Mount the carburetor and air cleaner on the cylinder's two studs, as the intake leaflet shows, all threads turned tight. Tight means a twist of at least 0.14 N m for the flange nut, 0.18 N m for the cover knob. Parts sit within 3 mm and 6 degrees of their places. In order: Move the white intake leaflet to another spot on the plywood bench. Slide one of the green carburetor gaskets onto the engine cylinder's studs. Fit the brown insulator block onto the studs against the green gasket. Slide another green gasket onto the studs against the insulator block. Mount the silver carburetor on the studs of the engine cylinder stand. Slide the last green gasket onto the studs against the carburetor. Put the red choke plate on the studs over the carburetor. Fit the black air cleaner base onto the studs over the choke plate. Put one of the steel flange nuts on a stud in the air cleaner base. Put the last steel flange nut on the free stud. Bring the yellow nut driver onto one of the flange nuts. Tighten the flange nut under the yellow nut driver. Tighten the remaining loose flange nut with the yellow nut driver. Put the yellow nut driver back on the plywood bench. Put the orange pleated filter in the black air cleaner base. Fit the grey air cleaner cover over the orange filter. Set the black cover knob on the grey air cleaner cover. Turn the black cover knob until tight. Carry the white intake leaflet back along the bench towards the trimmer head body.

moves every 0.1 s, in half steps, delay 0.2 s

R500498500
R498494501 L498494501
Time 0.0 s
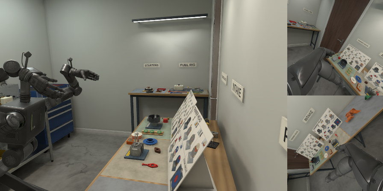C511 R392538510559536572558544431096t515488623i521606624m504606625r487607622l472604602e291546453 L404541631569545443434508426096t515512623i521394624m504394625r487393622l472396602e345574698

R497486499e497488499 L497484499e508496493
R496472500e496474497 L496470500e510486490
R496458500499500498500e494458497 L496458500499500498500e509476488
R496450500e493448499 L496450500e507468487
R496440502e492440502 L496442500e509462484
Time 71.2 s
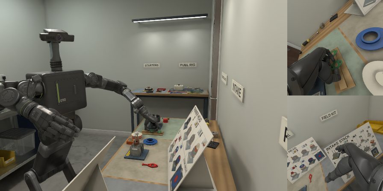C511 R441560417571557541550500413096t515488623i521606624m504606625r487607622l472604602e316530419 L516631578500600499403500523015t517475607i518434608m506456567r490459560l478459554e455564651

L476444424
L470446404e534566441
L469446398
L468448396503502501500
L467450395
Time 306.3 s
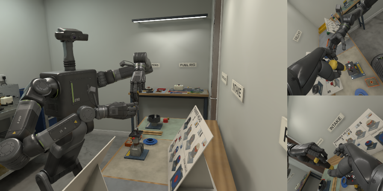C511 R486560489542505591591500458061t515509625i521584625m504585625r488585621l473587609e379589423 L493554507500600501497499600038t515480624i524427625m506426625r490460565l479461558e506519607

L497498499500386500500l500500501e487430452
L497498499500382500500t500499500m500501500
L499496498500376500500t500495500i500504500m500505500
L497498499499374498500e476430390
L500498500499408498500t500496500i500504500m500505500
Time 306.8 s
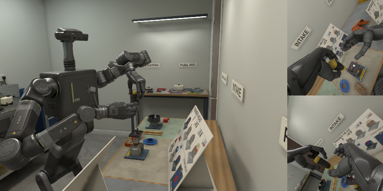C511 R486560489542505591591500458061t515509625i521584625m504585625r488585621l473587609e379589423 L493554507499600500418499557036t515479624i524427625m506428625r490460566l478461560e503504595

L498498501t500496500i500504500m500504500
L499498503501520502500t500499500i500504500m500501500
L498498505501576502500t501490498i499503499m500505498l501500499
L499500507501614502500t502476492i498509497m500511495r500499498l501499498e522560602
L501498506500622500500t503465485i498514495m500517492r500500497l501500497
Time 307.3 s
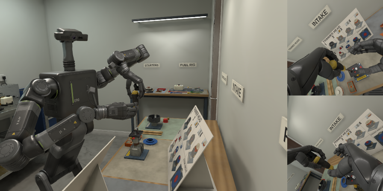C511 R485560489542505591591500458061t515509625i521584625m504585625r488585621l473587609e380589423 L493554507500600500412499548025t516473624i524434625m506432625r490460566l479461559e502501590

L499498503499622498500t502469487l501500497
L498496501497616499500t502469487i498515495m499518493r500500497l501500497
L497496499498614501500t501471488r500500497
L499496498498612501500t501474490i498513496m499516494l500500498
L499496498498612501500t500478492i499511497m500513495r500500497l500500498
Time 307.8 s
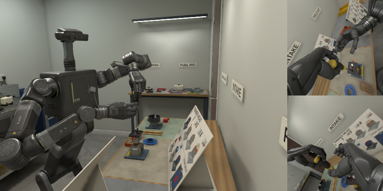C511 R486560489542505591591500458061t515509625i521584625m504585625r488585621l473587609e379589423 L493554507500600501488499599022t517471624i523435624m506433625r490460561l479461555e505517607

L500498500498618501500t499481494i500509498m500511496l500500498
L498498501500624500500t499484495i500507498m500510496r500499497l500499498
L497498499500626500500t498487496i499506498m500509497
L497498499500628500500t498488497i499505499m500508498l500499499e515522394
L497498499500630500500m500509497r499499499l500499499
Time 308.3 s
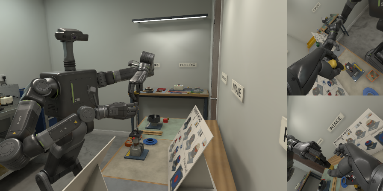C511 R486560489542505591591500458061t515509625i521584625m504585625r488585621l473587609e379589423 L493554507500600500568500573023t516472624i524435624m506433625r490460558l479460552e510528596

L497498499500622500500t499483495i499507498m500511496
L496498500500584500500r500499499l500499499e495498425
Lt500482495i499508498m500512496r500499499
Li499507498r500498499
hold
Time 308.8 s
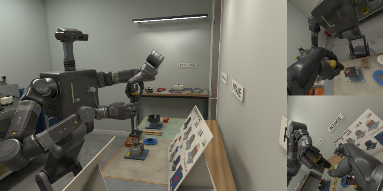C511 R486560489542505591591500458061t515509625i521584625m504585625r488585621l473587609e379589423 L493554507499600500600501504023t515472624i523435625m506433625r490458556l478459551e510530576

hold
Lt500484496m499511496
Lt500488497i500504499m499508497
Lt500496499i500501500m500503499
Lt500501500i500499500m501500500
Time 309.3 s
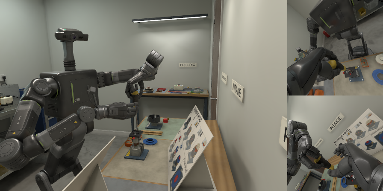C511 R486560489542505591591500458061t515509625i521584625m504585625r488585621l473587609e379589423 L493554507500600500600500504023t515472624i523436625m506433626r490457556l478458551e510529576

L499498503500496500500t500501500i500499500m501499500
L499498503500486500500t500501500i500498500m500498500
L499498503500448500500t500502500i500497500m500497500
L499498503499408498500t500505500i500494500m500495500r500501501l500501501
L498498505499382498500r500500503e498490608
L498496505499376498500r500501504l501502505
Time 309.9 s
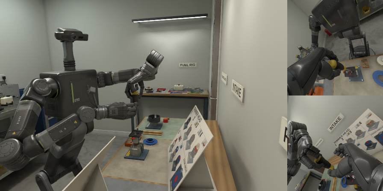C511 R486560489542505591591500458061t515509625i521584625m504585625r488585621l473587609e379589423 L493554507500600501597500524029t515475624i524432625m507429626r490457556l478458551e511530583

L497496504498374501500i500498500m499500499r500502507l501501504
L496498502498378501500r500501504l501502504e478462585
L497498499498382501500r500499503l500500504e474444569
L497498499498386501500r500500502l500500504
L497496499497388499500
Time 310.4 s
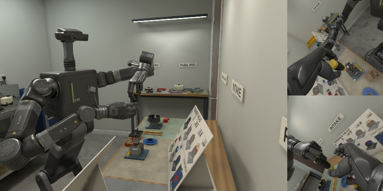C511 R486560490542505591591500458061t515509625i521584625m504585625r488585621l473587609e379589423 L493554507500600501533499594037t515479624i524427625m506427625r490459563l479461556e507522605

L496498502498388501500
L497498499500388500500r500501501e485432465
L497498499500384500500r500501501
L499498498500380500500t500496500i500503500m500503500r500500501
L499498498500376500500t500495500m500504500r500500501e477426396
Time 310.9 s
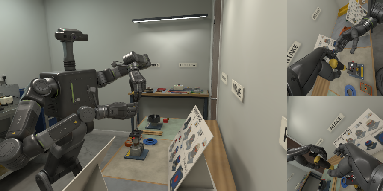C511 R486560490542505591591500458061t515509625i521584625m504585625r488585621l473587609e379589423 L493554507500600500446499584037t515479624i524427625m506427625r490460565l478461560e503507602

L500498500500388500500i500503500m500504500
L498498501501428497500t500496500i500504500m500504500
L498498501502484499500t500497500m500504500
L499500503503550501500i500503500
L500498504501598502500t500492498m500503499r500500499l500500499e522550590
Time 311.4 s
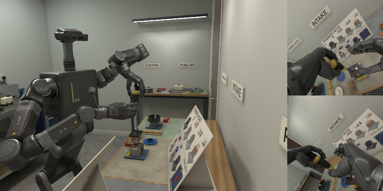C511 R485560489542505591591500458061t515509625i521584625m504585625r488585621l473587609e380589423 L493554507501600500402501521027t515474624i524431625m506432625r490460566l478461560e499496585

L499498507498620501500t502477492i499509497m500509496r500500497l500500497
L498498505498624501500t503466486i498515495m500514493l501500497
L499498503498618501500t503470488m500514494r500500497
L500498500500612500500t502471489m499515495r500500497l501499498e511562549
L499496498498606501500t502472490m499514495l501500498
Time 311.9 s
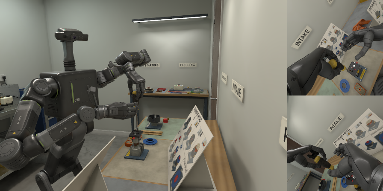C511 R486560490542505591591500458061t515509625i521584625m504585625r488585621l473587609e379589423 L493554507500600501446499584023t516471623i524433625m506434624r490460563l479461557e504511605

L497498499498606501500t502474490i498514496m499513495r500500497l500500498
L500498500498608501500t501478492i498512497m500511496r500500497l500500498
L500498500499614498500t500482494i499509498m500509497l500500498
L500498500500620500500t500485495i499508498m501507497r500499497l500499498
L497498499500626500500t500487496l500499498
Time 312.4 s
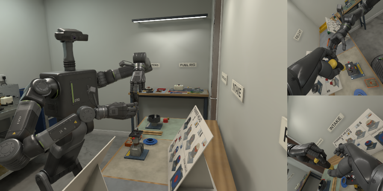C511 R486560489542505591591500458061t515509625i521584625m504585625r488585621l473587609e380589423 L493554507500600501529499596023t516471624i524433625m505434625r490460559l479460554e508523603

L497498499498626501500t500488497i499507499m500506498e514522397
L496498500500628500500t500486496i499508498m500507497r499499499l500499499
L496498502500614500500t500489498i499505499m500505499
L496498502500574500500t500497499i500501499m500501499r500500501
Lt500501500i500499500m500499500r501501501l500501501
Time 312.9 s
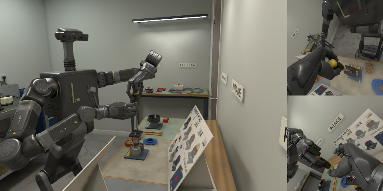C511 R486560489542505591591500458061t515509625i521584625m504585625r488585621l473587609e379589423 L493554507500600500596500526024t516472624i524433625m506433625r490459557l478459552e511529580

L497498504501502497500t500501500i500498500m500499500
L500498504501480497500t500502500i500498500m500498500
L499498503501440497500t500502500i500497500m500497500e502494558
L499498503500400500500t500506500i500496500m500496500r500500502l501500502
L499498503500378500500i500498500r499500504l501501504e495484612
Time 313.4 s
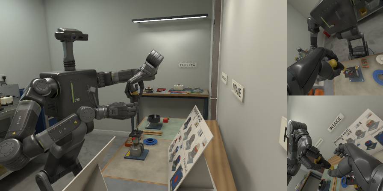C511 R486560489542505591591500458061t515509625i521584625m504585625r488585621l473587609e379589423 L493554507500600500598500519029t516475624i524430625m506431625r491460558l478460552e511529580

L498498505500374500500i499499500m500498500r499501504l500501503
L497498504499374498500m500499500r500502503
L496498502497378499500t499500500r500500502l500500502e476460581
L497498499497386499500r500500502e473442563
L497496499498390501500r500500502
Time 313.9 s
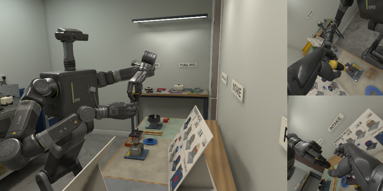C511 R486560490542505591591500458061t515509625i521584625m504585625r488585621l473587609e379589423 L493554507501600501547499588037t516480624i523427625m506427625r490461562l478461556e508524603

L497496499498394501500r500500502l500500502
L497498499498394501500e481438490
L497498499500392500500r500499501
L498498501500386500500r500499501l501500501
L497498499500380500500t500497500i500503500m500504500
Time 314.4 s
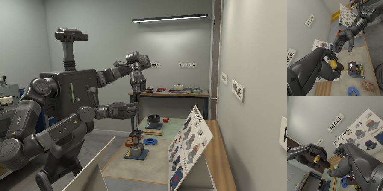C511 R486560489542505591591500458061t515509625i521584625m504585625r488585621l473587609e379589423 L493554507500600500462500593037t515479624i523427625m506427625r490461565l478461559e503509605

L499498498499376498500t500496500i500504500m500505500e477426396
L499498498499386498500t500496500i500504500m500505500
L498498501502430499500t500496500i500504500m500505500
L498498501501486502500t500497500i500504500m500503500
L500498504501552502500t500497500e511522549
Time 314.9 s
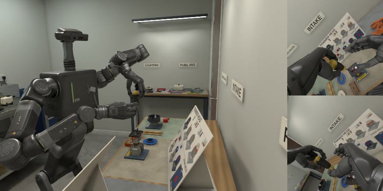C511 R486560489542505591591500458061t515509625i521584625m504585625r488585621l473587609e379589423 L493554507500600499403501525029t515476624i523431625m506432625r490460566l479461559e498495585

L499500507500596500500t501491498i500503499m500504498l500500499
L499498507500620500500t502477493i499509497m500511495r500500497l500500497
L500498504500622500500t503469488i498514495m499515493
L500498500498618501500t502473490i498512496m499514494e514570572
L499498498498612501500i498513496r500500497l500500498
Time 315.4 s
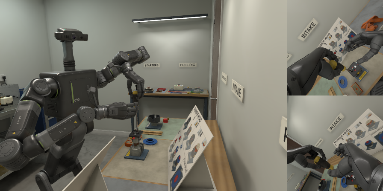C511 R486560490542505591591500458061t515509625i521584625m504585625r488585621l473587609e379589423 L493554507500600501430499572023t516472624i524434625m506434625r490460564l479460558e503506602

L497496499498608501500t502475492m500514495l501499498
L498498501498610501500t501477492i499512497m500513495r500500497l501499498
L500498500498612501500t501480494i499510498m500511496r500500497l500499498
L500498500498618501500t500484495i499507498m500509497l500500498
L499498498500622500500t500489497i499505499m500507498r499499497l500500498
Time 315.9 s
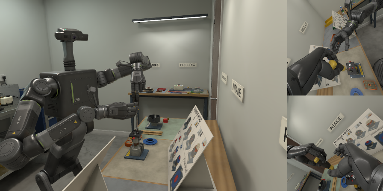C511 R486560489542505591591500458061t515509625i521584625m504585625r488585621l473587609e379589423 L493554507500600501513499599022t516472624i523435625m506434625r491460560l479460555e506520606

L497498499500626500500t499491498i500504499m500505498l500500498
L497498499500628500500t499492498i500504499m500506498l500499498e514522392
L496498500500628500500t499490498m500507498r500499499
L498498501500612500500t500488497i499505499r500498499l500499499
L496498502500570500500t500487496m500508497
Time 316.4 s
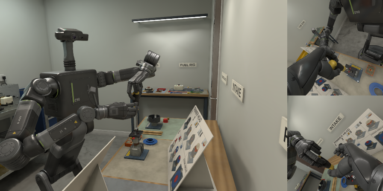C511 R486560489542505591591500458061t515509625i521584625m504585625r488585621l473587609e379589423 L493554507500600500590500543024t515473624i524435625m506434625r490459557l478459551e511528584

hold
Lt500488497m500507497
Lt500487497i499506498m500508497
Lt500486496m500509497
hold
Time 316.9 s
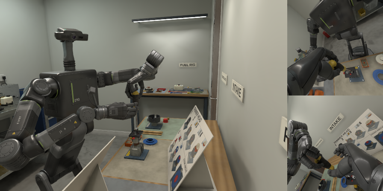C511 R486560489542505591591500458061t515509625i521584625m504585625r488585621l473587609e379589423 L493554507499600500600501504023t515473624i524435625m506434625r490457556l478458551e510529576

Lt500491498i500504499m500505498
L498498501499498498500t500499500i500501500m500501500
Lt500501500i500499500m500499500
L499498503500494500500t500501500i500498500m500498500
L499498503500476500500t500502500i500497500m500498500e501492522
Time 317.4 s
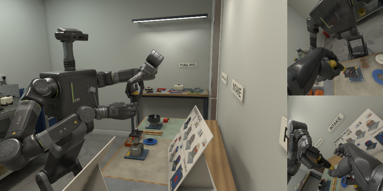C511 R486560489542505591591500458061t515509625i521584625m504585625r488585621l473587609e379589423 L493554507500600500600500505025t515474624i524435625m506434626r490457556l478458551e510529576

L499498503500436500500t500502500i500497500m500497500
L499498503499400498500t500505500i500495500m500495500r500501502l500501502
L498498505500378500500t500504500i500495500r500501504l500501503e494486610
L498496505498374501500r500503505l501502506
L497496504498374501500r500501506l500501504
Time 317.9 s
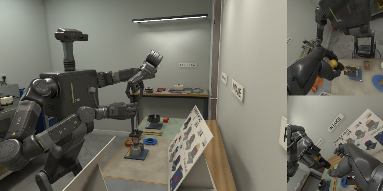C511 R486560489542505591591500458061t515509625i521584625m504585625r488585621l473587609e379589423 L493554507501600501583499556035t515479624i524429625m506428626r490458558l478459552e510527591

L497498499497380499500l500500503e474452581
L497498499497386499500r500499503l500500502
L497496499497392499500r500500502
L496496500498392501500r500500502e476438511
L496498500500394500500l500500501
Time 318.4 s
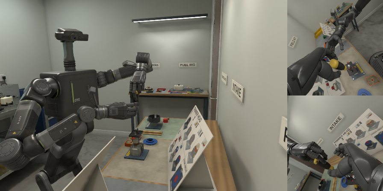C511 R486560489542505591591500458061t515509625i521584625m504585625r488585621l473587609e379589423 L494554507501600500510500599038t515480624i524427625m506427626r490459564l478460557e505517608

L497498499500392500500r500500501
L497498499500386500500e481426437
L499498498498380501500t500496500i500504500m500505499l501501501
L499498498500374500500m500506499
L500498500500390500500t500496500i500504500e472438399
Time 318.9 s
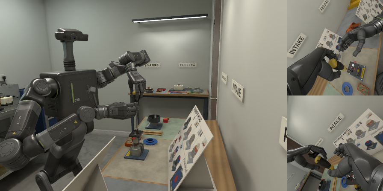C511 R486560489542505591591500458061t515509625i521584625m504585625r488585621l473587609e380589423 L493554507500600500423500564036t515479624i524427625m506428626r490460566l478460559e500500598

L498498501502434499500t500496500i500504500m500504500
L499498503502492499500i500504500
L499498503500556500500t502490498i499505499m500504499r500500499l500500499
L500498504500600500500t503475493i498511497m500510496r500500497l500500498
L501498506500620500500t504464485i498517494m499516492l501500497e527572604
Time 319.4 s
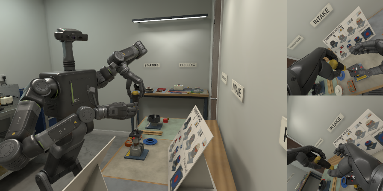C511 R485560489542505591591500458061t515509625i521584625m504585625r488585621l473587609e379589423 L493554506500600500404500526028t514476624i524432626m506433625r490460566l479461559e498494589

L500498504500622500500t503468487i498516494m499515493r500500497
L498498501498618501500t503469488i498518495m500516494r500500497l501499497
L497498499498612501500t503471489i497517495r500500497
L499498498498608501500t502473490i498516495m500515494r500500497l500500498
L500498500498608501500t502476492i497513496m500512495r500500497l500500498
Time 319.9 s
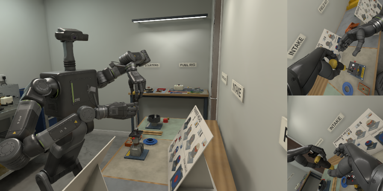C511 R486560490542505591591500458061t515509625i521584625m504585625r488585621l473587609e379589423 L493554507500600501463499593024t515472624i525432625m506434625r490460562l479460555e503511607

L500498500498610501500t501483495i498510497m500509497l500500498
L498498501500614500500t500486496i498508498m500508497r500499497l500499498
L498498501500620500500t500489497i499507498m500506498
L497498499500624500500l500499499e521532409
L497498499500626500500t500485496i499509498m500508497r499499499l500499499
